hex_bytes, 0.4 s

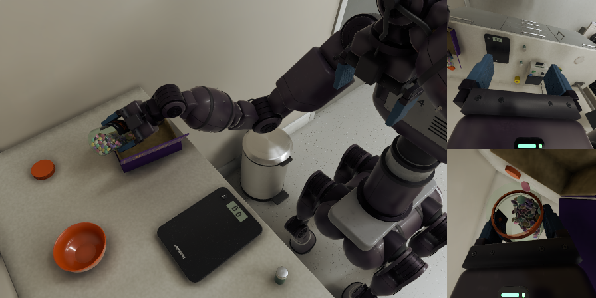R -286 732 614, -85 43 -30, 52 59 -62, 71. L 233 399 416, 0 100 0, 61 0 -79, 94. Camera 841, 0 79 61, 100 0 0

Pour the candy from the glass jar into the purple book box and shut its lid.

7EB77A79A8E46EE9436A3800800800800800800000
